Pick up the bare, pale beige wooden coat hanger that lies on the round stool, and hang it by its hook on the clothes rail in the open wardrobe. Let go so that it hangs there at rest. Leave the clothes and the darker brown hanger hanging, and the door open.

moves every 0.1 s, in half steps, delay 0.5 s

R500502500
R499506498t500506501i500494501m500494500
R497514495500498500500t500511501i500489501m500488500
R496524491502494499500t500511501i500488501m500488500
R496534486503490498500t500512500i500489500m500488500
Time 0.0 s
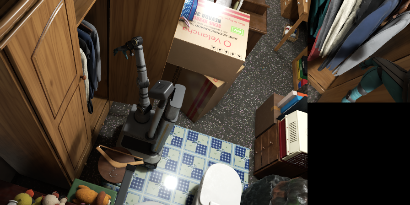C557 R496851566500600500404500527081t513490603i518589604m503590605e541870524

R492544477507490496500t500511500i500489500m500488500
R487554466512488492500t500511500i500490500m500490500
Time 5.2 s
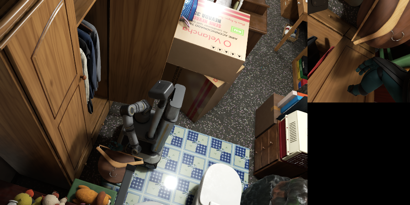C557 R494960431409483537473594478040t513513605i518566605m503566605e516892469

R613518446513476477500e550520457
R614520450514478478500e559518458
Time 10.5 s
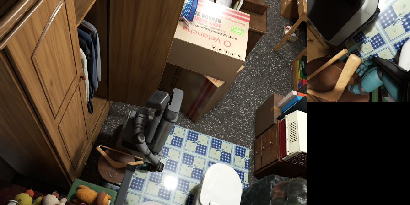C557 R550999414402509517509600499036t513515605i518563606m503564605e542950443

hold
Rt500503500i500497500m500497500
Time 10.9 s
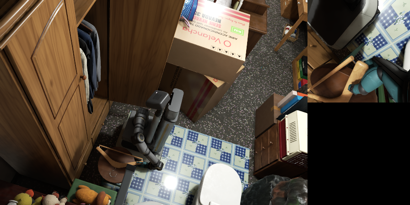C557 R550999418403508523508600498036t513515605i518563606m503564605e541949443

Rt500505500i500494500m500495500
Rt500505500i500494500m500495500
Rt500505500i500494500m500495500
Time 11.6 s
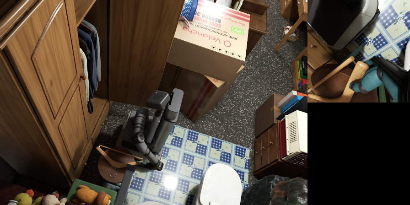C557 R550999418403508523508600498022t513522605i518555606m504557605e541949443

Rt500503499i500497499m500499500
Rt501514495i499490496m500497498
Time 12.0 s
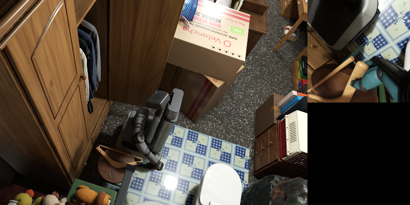C557 R550999418403508523508600498012t513526605i518550606m504551606e541949443

R502502503i498479490
R513502508502496499500t503529486
R524502518502492499500i497479490m501491496
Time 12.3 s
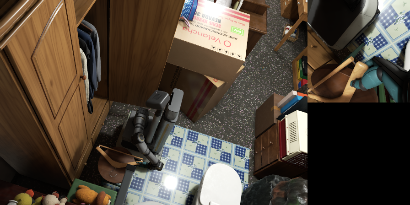C557 R550999418403508523508600498010t513527605i518549606m503550605e541949443

R536502524500490500500
R539502527500488500500
R539502527500488500500e526490499
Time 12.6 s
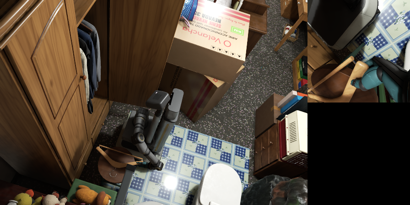C557 R550999418403508523508600498008t513528604i520548606m503549605e541949443

R536502524499488498500e530480502
R524502518
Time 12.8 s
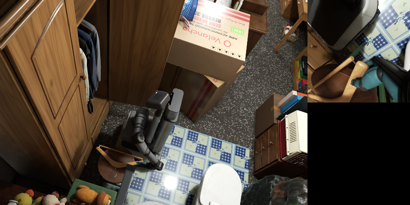C557 R551999419403508522508600498008t513528604i518549606m502549605e542949443

hold
hold
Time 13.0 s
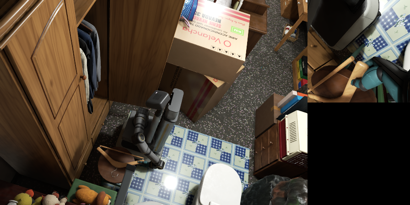C557 R554999421402508519508600498008t513528604i518548606m503549605e544948443

hold
Rt502523491i499483493m501493497
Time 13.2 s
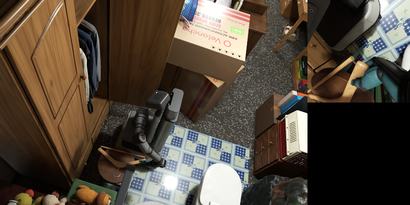C557 R558999423402508515508600499008t513528604i518548606m503549605e546947443

Rt501508498i500494498m500498499
Rt500499500i499501500m500501500
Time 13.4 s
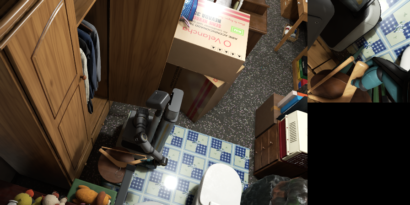C557 R559999424401509513508600498008t513528604i518548606m503549605e547946443

Rm500502500
Rt499499500i499502500m500502500
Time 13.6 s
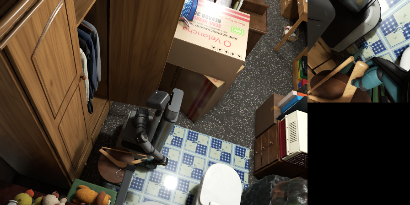C557 R560999425401509513509600498008t513528604i518549606m503549605e548946443

Rt499499500i499502500m500502500
Rt499495499i500507499m500505500
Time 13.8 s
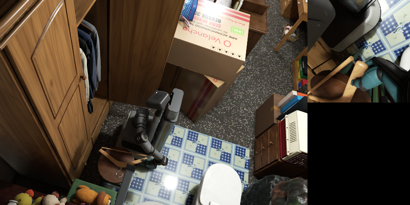C557 R560999424401509513509600498009t514527605i521548606m503549605e548946443

Rt499491499i499509499m500508500
Rt500494499
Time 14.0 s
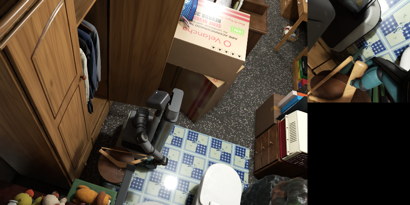C557 R560999425401509513509600498012t514526605i519550606m503551605e548946443

Rt500497500
Ri500501500
R488502496501504504500t500501500
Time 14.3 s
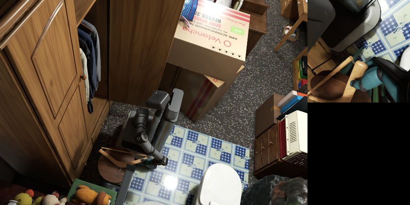C557 R560999425401509513509600498015t513525605i518552606m503552605e548946443

R476502492502510506500t500501500
R465502487501514509500
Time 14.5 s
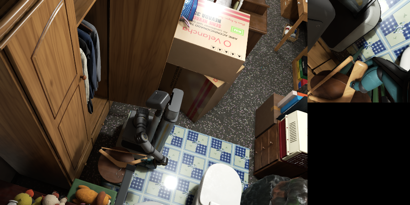C557 R560999424401509513509600498025t512520604i518558605m503557605e548946443

R460502483502514511500
R458502485502514511500
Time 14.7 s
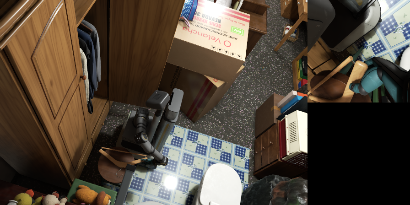C557 R560999424401509513509600498029t513518604i517560605m503559605e548946443

R462502487501512509500
R476502492502508506500
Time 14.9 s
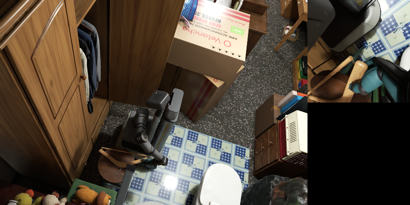C557 R559999424401507514507600499029t513519604i518560605m503560605e548946443

R488502496
R497502499500502500500
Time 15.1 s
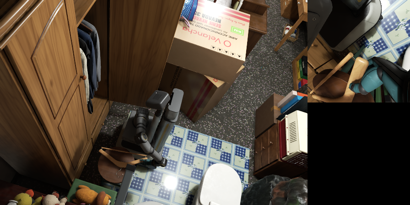C557 R556999423402505519505600499028t513519604i518560605m503560605e547947443

hold
hold
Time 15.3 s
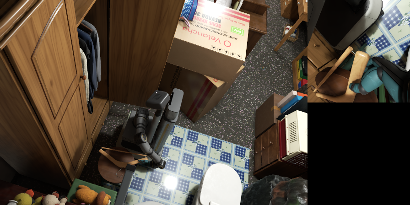C557 R552999422403502523501600500028t513519604i518560605m503560605e546948443

Rt500502500i500498500m500497500
Rt500504500i500495500m500495500
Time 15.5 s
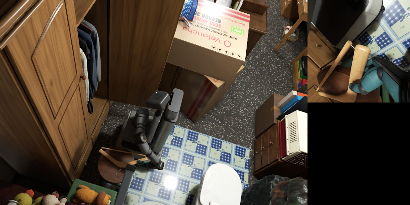C557 R550999421403500525500600500028t513519604i518560605m503560605e546949443

Rt500504500
Rt500504500i500495500m500495500
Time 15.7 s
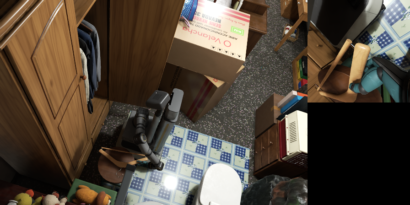C557 R550999421403500526500600500028t513519604i518560605m503560605e546949443

Rt500504500i500495500m500495500
Ri500495500m500495500
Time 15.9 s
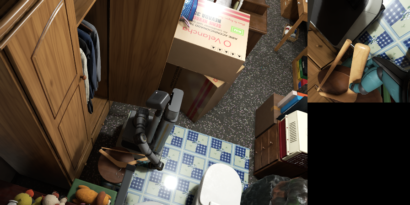C557 R550999421403500526500600500027t513519604i518559605m503559605e546949443

Rt500503500i500495500m500495500
Rt500504500i500495500m500499500
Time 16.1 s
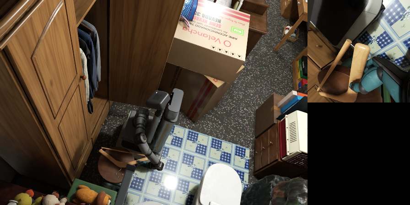C557 R550999421403500526500600500021t513522604i518556605m503555605e546949443

Rt500501500i500499500
Rt501511497i500493497m501496498
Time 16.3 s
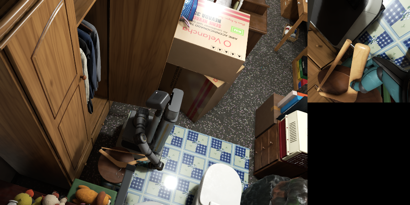C557 R550999421403500526500600500016t513524604i518553605m503553605e546949443

Rt502521491i499486493m501492496
Rt503527487i499482491m501489495
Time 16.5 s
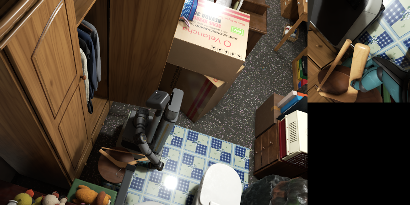C557 R550999421403500526500600500012t513526604i518551606m503550606e546949443

hold
Rt503526488i500482492
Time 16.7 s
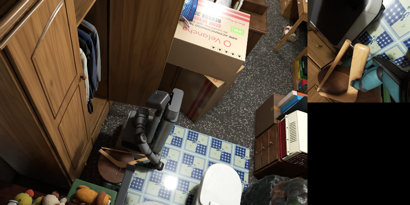C557 R550999421403500526500600500011t513527604i518550606m503550605e546949443

hold
hold
hold
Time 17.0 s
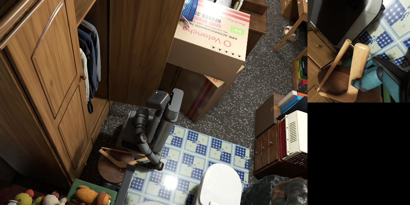C557 R550999421403500526500600500008t513528604i516549605m504549605e546949443

hold
R500498500
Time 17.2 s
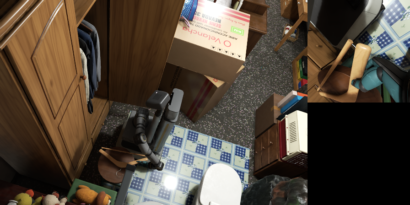C557 R550999421403500526500600500008t512528604i516549605m504549605e546949443

R500492500e500492500
R500484500e500484500
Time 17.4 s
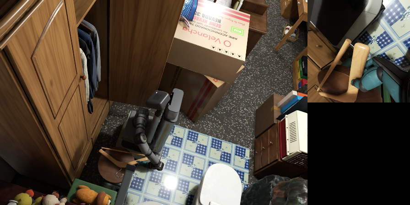C557 R550999421403500526500600500008t514528604i521548605m504549605e546949443

R498476501e500474500
R498468501e502466499
R498460501t504527487e500458500
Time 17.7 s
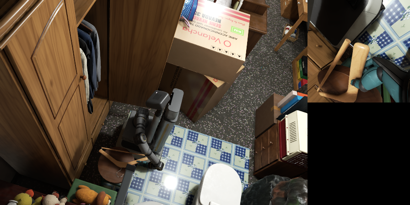C557 R550999421403500526500600500008t514528604i521548605m504549605e546949443

R500452500e500454500
R501446502e498448501
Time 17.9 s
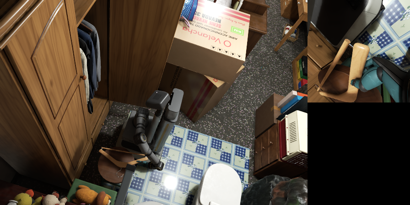C557 R550999421403500526500600500008t514528604i521548605m504549605e546948443

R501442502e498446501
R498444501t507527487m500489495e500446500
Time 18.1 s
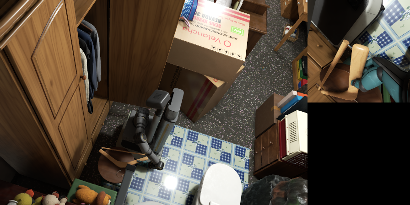C557 R550999421403500526500600500008t512528604i521547605m504549605e546945443

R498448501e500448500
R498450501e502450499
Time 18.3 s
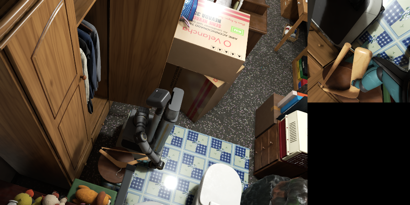C557 R550999421403500526500600500008t511528604i521547604m504550605e546941443

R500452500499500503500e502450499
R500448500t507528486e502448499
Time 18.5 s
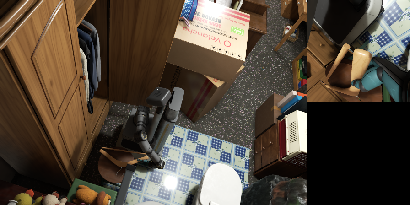C557 R550999421403500526500600500008t511527604i521546604m504550605e545936443

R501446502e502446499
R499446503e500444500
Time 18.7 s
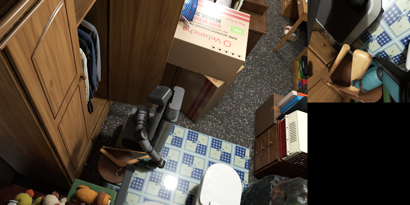C557 R550999421403500526500600500008t512527604i521546604m504549605e545933443

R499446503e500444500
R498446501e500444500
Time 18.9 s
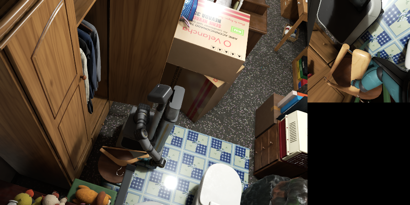C557 R550999421403500526500600500008t512527604i521546604m504549605e545927443

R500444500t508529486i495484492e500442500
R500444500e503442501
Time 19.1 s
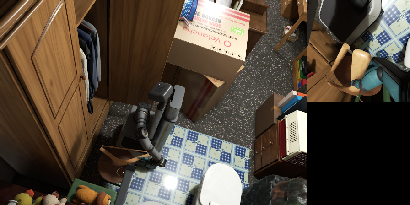C557 R550998421403500526500600500008t513527604i521546604m504549605e545924443

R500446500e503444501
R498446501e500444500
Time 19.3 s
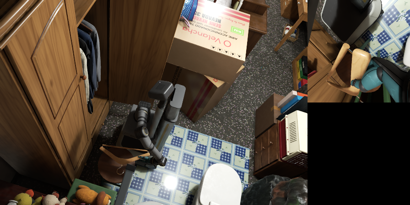C557 R550993421403500526500600500008t513527604i521546604m504549605e545920443

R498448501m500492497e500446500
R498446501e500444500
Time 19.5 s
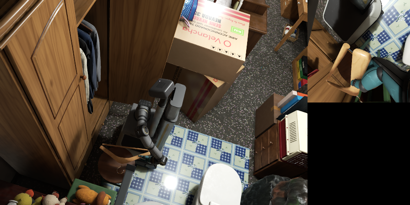C557 R550987421403500526500600500008t513527604i521547604m504549605e545912443

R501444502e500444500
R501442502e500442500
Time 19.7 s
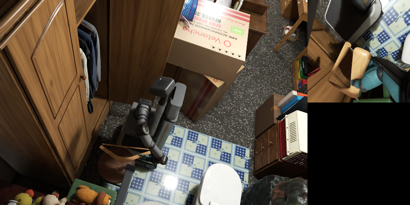C557 R550983421403500526500600500008t514527604i519547605m504548604e545910443

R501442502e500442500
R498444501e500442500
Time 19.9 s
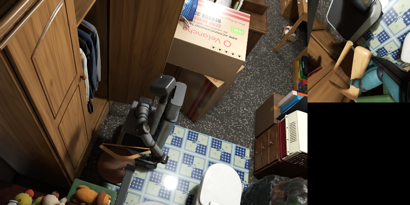C557 R550977421403500526500600500008t516527604i519548605m504547604e545902443

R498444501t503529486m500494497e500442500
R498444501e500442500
